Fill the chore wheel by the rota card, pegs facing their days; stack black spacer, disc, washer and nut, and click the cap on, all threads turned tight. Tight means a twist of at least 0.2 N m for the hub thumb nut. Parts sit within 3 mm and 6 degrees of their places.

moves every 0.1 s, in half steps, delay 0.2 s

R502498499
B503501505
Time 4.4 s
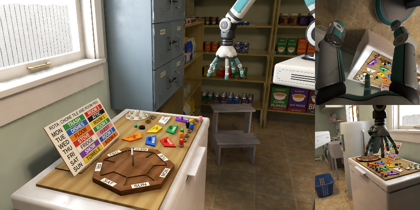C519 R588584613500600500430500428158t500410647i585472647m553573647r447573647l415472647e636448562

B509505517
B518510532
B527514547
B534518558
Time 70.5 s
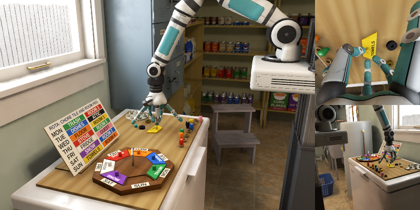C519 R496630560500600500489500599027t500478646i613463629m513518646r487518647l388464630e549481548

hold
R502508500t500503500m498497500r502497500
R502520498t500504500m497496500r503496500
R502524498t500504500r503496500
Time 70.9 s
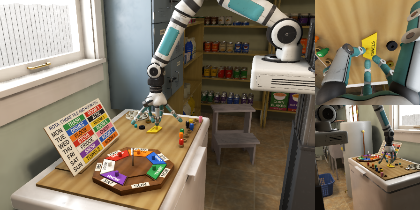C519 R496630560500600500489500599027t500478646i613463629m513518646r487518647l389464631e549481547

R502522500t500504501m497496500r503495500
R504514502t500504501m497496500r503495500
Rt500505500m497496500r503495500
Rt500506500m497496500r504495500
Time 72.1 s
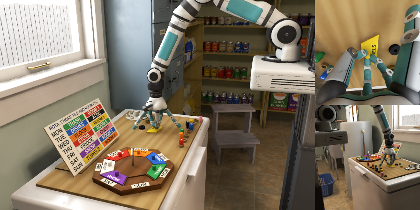C519 R496635559500600500489500599008t500487646i607465634m507510646r493509646l396467637e546485548

R502402498500488500500i494502504l502500501
R500398484500476500500i494502504
R498408464500464500500i493502504l503501502
R494438433500454498500i493502504l503501502
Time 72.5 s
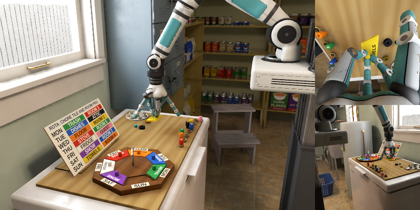C519 R496618559500600500483500599008t500487646i601467639m507510646r493509646l400467640e553474546

R488466408500446498500
R486484396500444500500i494502503l502501501
R486486394498444500500
R488488394498444500500i496501502r506493495l502501501
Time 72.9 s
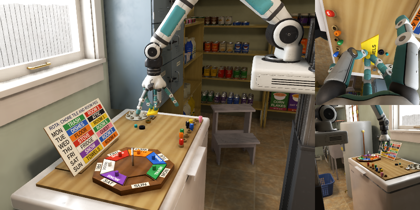C519 R493606543500600501449500586008t500487646i594470643m507510646r493509646l403468641e559465537

R488488396498444500500l503501501
R488488396498444500500
R488486396500446500500l503501502
R488486394500446500500l504501502
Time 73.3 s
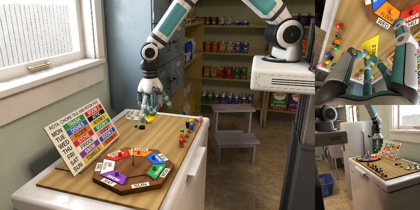C519 R490604519501600500418500557008t500487646i589471645m507510646r493509646l406469643e558465526

R488486394498444500500
R488488396498444500500l502501501
R488488396498444502500l502501500
R488486396498444502500
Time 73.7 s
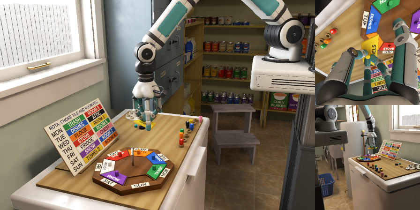C519 R487601496501600501402501518008t500487646i589471645m507510646r493509646l410471645e558467515

R488486396498446500500
R488488394500446500500
R486490394500444500500
R487496398498444500500
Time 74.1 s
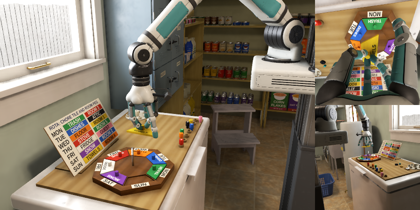C519 R483599473501600500403501476008t500487646i589471645m507510646r493509646l412471645e557472504

R489512406498446500500
R493550437498450502500
R499586472498458502500
R503602494498470500500
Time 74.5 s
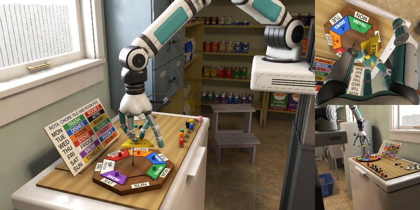C519 R480601451501600501421501439008t500487646i589471645m507510646r493509646l411471645e556481494

R502600500500482500500
R502582502500492502500
R504558502
R504528502
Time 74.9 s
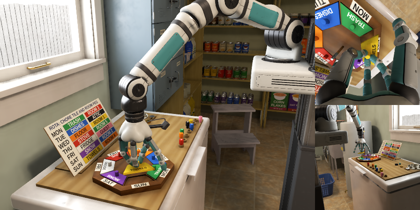C519 R480623449501600501435501424008t500487646i589471645m507510646r493509646l411471645e550495489

hold
hold
hold
R504504502
R504510502
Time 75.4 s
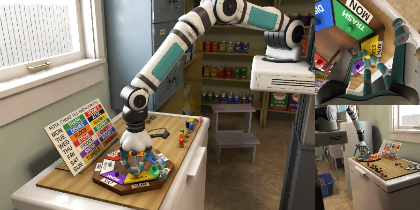C519 R480629449500600500435500424008t500487646i589471645m507510646r493509646l411471645e549501488

R502512502
R502510502
R502504504
R501500508
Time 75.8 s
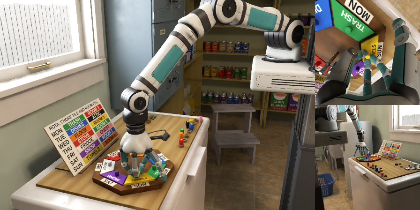C519 R480631449500600500435500424008t500487646i589471645m507510646r493509646l411471645e548502488

R501498512
R501498512
R501500506
hold
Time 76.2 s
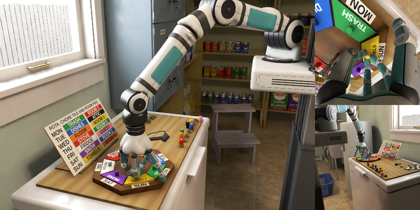C519 R480632451500600500435500424008t500487646i589471645m507510646r493509646l411471645e548503488

R502500500
R502500500
R504500500
hold
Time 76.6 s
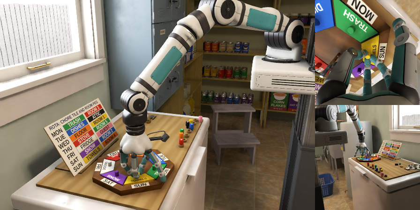C519 R480632451500600500435500424008t500488646i589471645m507510646r494509646l411471645e548503489

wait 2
Rt500505497m497496498r503496498
Rt500499500m500499500r500499500
Rm500501500r500501500
Rm500501500r500501500
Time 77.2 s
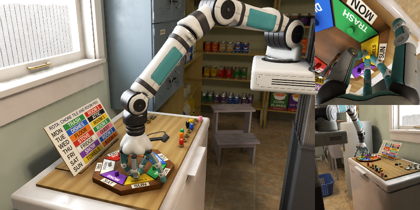C519 R480632451500600500435500424009t500487646i589471645m508511647r493510647l411471645e548503488

Rt500500499m500501499r500501499
Rt500499499i502500499m501501499r499501499l498499499
Rt500495500i504499498m503504499r496505499l496499498
Rt500491501i513496492m506508500r493508500l486495493
Rt500489501i515495491m507509501r493510501l486495492
Rt500489500i515495490m507510501r493510501l484495489
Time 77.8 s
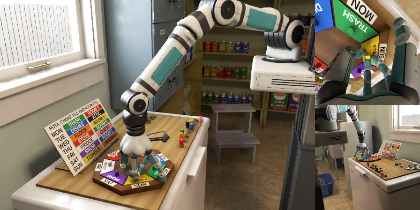C519 R480633451500600500435500424016t500483646i591470644m510513646r491513646l409471644e548503488

Rt500490500i512496491m506508501r494509501l488496491
Ri508497493r495506500l491497493
Rl495498496
Ri503499497
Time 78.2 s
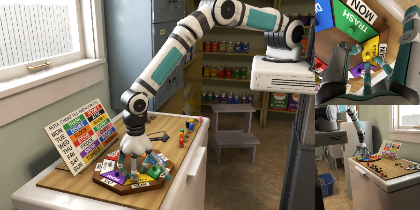C519 R480633451500600500435500424043t500470647i608465633m517524647r483524647l391464632e548503488

Rl499500499
hold
R502486500
R502464500
R502438502l498499498
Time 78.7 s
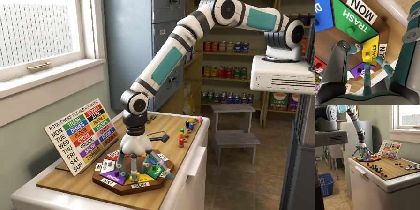C519 R480633451500600500435500424048t500468647i612463629m519526647r481526647l388464630e548503488

R504412504
R503410523
R502430557500498500500l499500499
R500462589500496498500
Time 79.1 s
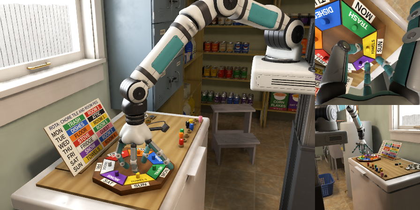C519 R480621451500600500435500424048t500468647i612463629m519526647r481526647l388464630e550494490

R500488607500496498500
R501504613500496500500
R501508613500496500500l498499498
R501508611500496500500
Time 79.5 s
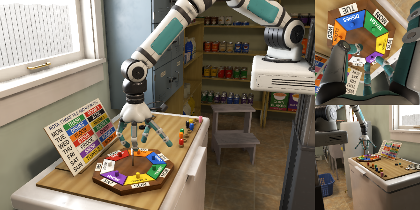C519 R479611468501600500436500423048t500468647i612463629m519526647r481526647l388464630e552483499

R501508611502496500500
R501508613502496500500l500500499
R499508613500496500500
R499508613500496500500
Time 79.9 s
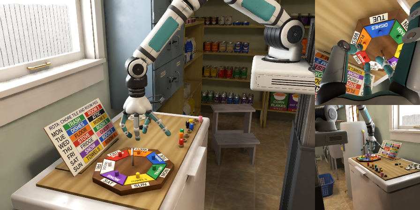C519 R479614492501600500439500421048t500468647i612463629m519526647r481526647l387463629e550479511

R501508613502496500500
R501508611502496500500l500500501
R501508611500496500500
R501508613500496502500l500500501
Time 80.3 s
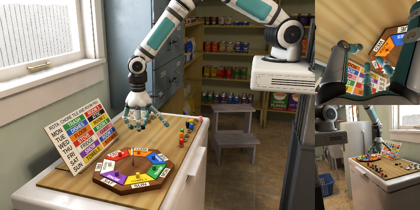C519 R478616517501600500441500419048t500468647i612463629m519526647r481526647l388464629e548479523

R501508613502496502500
R501508611502496500500
R499506611502496500500l499500499
R500520605500496500500
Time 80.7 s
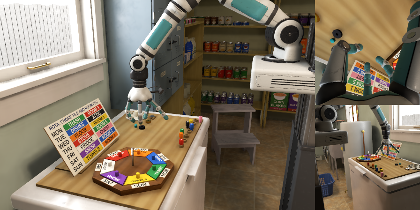C519 R478618541500600500444500417048t500468647i612463629m519526647r481526647l388464630e547480536

R502544591
R501560563
R501558528l498499498
R503542506
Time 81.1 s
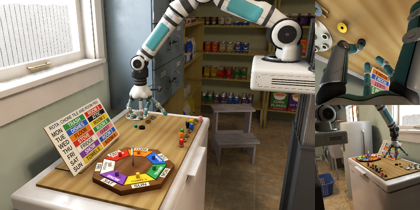C519 R478624563501600499446500416048t500468647i612463629m519526647r481526647l389464631e546486548

R504518498
Rl499500499
hold
hold
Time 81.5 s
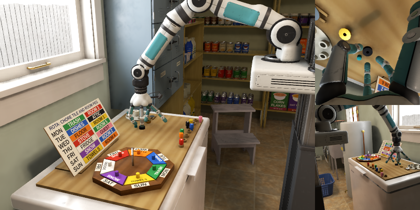C519 R478633567501600500446500416048t500468647i612463629m519526647r481526647l387463629e543493550

hold
hold
R502500500
hold
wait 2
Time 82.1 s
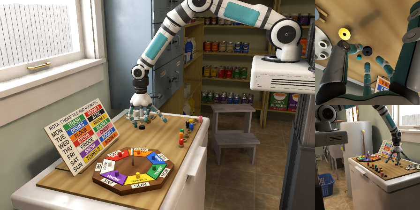C519 R478633566500600500446500416048t500468647i612463629m519526647r481526647l388464630e543493550

R502508502
R502518502
R502524500
R502522500
R504514500
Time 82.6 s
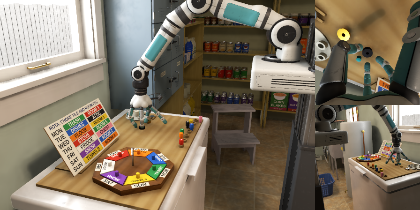C519 R478635567500600500446500416048t500468647i612463629m519526647r481526647l388464630e542495550

hold
hold
Rt500502500m498498500r502498500
Rt500505500m496495500r503496500
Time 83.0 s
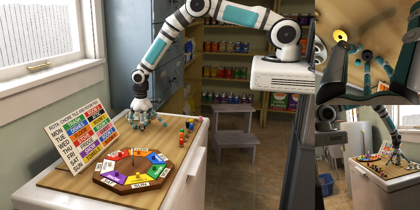C519 R478639566500600500446500416048t500468647i612463629m519526647r481526647l388464630e541498550

Rt500505500r503496500
Rt500505500m496495500r503496500
Rt500505500m496495500r503496500
Rt500505500m496495500r503496500
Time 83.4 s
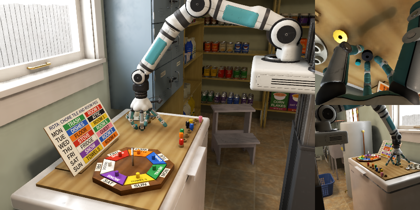C519 R478639566500600500446500416039t500472647i612463629m516522647r483523647l388464630e541498551

Rt500505500m496495500r504496500
Rt500505500m496494500r504495500
Rt500501500m499498499r504495500
Rt500502499m498497498r501499499
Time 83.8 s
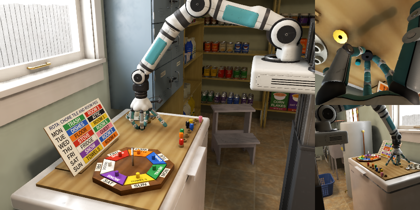C519 R478639566500600500446500416028t500478647i612463629m512517648r487518647l388464630e542498551

Rt500506496i499500501m496494496r502496497l500500499
Rt500511495i496501504m494492496r504494496l502501502
R502494500t500513493i494502505m493490494r506492495l506502505
R502476498t500513494i494502505l506502505
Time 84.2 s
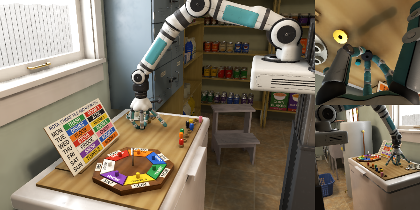C519 R478639566500600500446500416025t500478647i612463629m511516647r488517647l390464632e542498551

R501458492t500512494i494502505l507502505
R500444466500498500500i494502505l506502505
R501440436500496500500i494502504l506502504
R500446415500494500500t500508497i494502504m496493497r503494497l506502504
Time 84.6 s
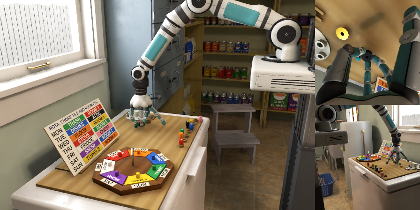C519 R478633565500600500446500416024t500479646i605466635m511516647r488517647l397467637e543494550

R499458407500492500500i494502504l504501502
R499466403500492500500i494502504l504501502
R499468403500492500500t500509496i493502504m495493496l504501502
R499468403498492500500l505501502
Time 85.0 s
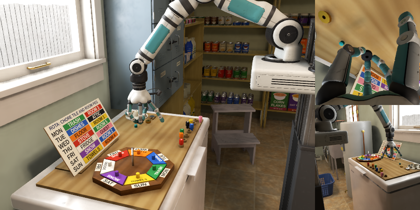C519 R477623546500600500451500413025t500479647i598468640m511516647r488517647l403469641e545485540

R501470403498492500500
R499470403500492500500i496502502l504501502
R499470403500490500500
R497470403498490500500
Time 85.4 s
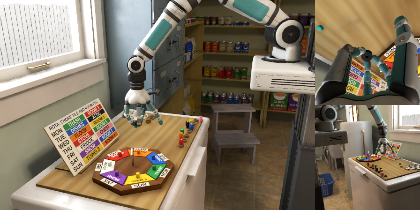C519 R476616524500600500456500410025t500479647i593470644m511516647r488517647l408470644e547480528

R499470403498492500500
R499470403498492500500
R499470401500492500500
R499476401500492500500
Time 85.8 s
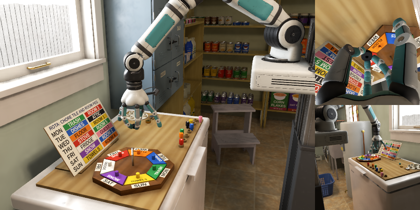C519 R475610503500600500462500407025t500479647i590471645m511516647r488517647l410470645e549478518

R499482401498492500500
R501500405498494500500
R500520415500494500500
R500536446
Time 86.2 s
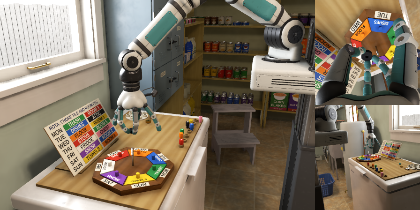C519 R475606481500600500468500405025t500479647i590471645m511516647r488517647l410470645e551479507

R501538478
R502524496
hold
hold
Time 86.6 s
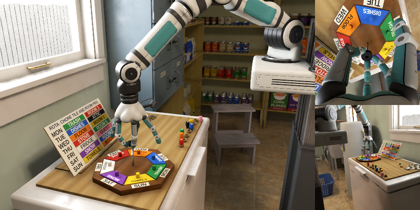C519 R474614471501600501469501405025t500479647i590471645m511516647r488517647l410470645e549487500

hold
hold
R502502502
R502506502
R504508500
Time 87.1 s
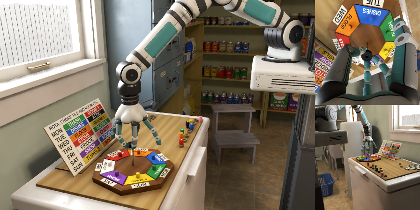C519 R474614471501600501470501405025t500479647i590471645m511516647r488517647l410470645e549488500

R504508500m497493496r503494497l501501500
R504508500
R502508502
hold
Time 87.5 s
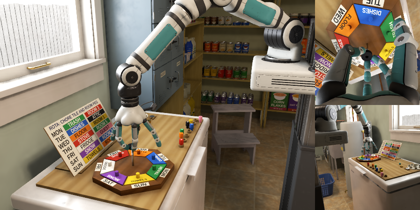C519 R474616471501600501469501405025t500479647i590471645m511516647r488517647l410471645e548489500

hold
hold
hold
R502514500
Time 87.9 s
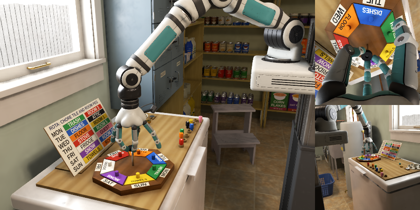C519 R474617471501600501470501405025t500479647i590471645m511516647r488517647l411471645e548490500

R502530500
R504544500
R504548502
R504548502t500510495m495493497
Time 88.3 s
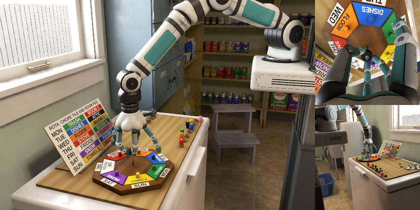C519 R474622471501600501469501405025t500479647i590471645m512516647r488517646l411471645e547492500

R502540502
R502528500
R502516500
R502504500
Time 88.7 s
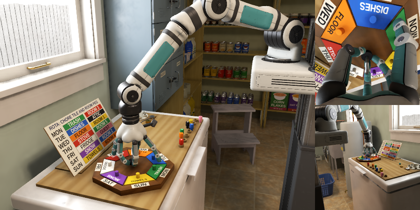C519 R474632471501600501470501405025t500479647i590471645m511516647r488517647l411471645e544499499

hold
hold
Rt500505498m498497498r501497499
Rt500499500m500499500r500499500
Rm500501500r500501500
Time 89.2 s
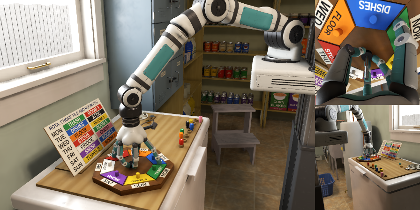C519 R474634471501600501469501405024t500479647i590471645m511516648r488517647l411471645e544501498

Rm501501500r500501500
Rt500500499r499501500
R504498502t500499500i502499499m501501500r499501500l498499499
Rt500495500i503499499m503505500r497504500l497499499
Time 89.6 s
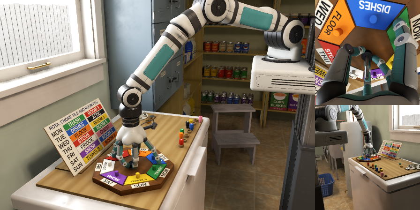C519 R474634471501600501469501405027t500477647i590471645m512517648r487518647l411471645e544501498

Rt500493500i512496493m506508499r496505500l487496493
Rt500496500i514495491m505507499l484495491
Ri516495489m503503499l485495490
Ri512496491l489496491
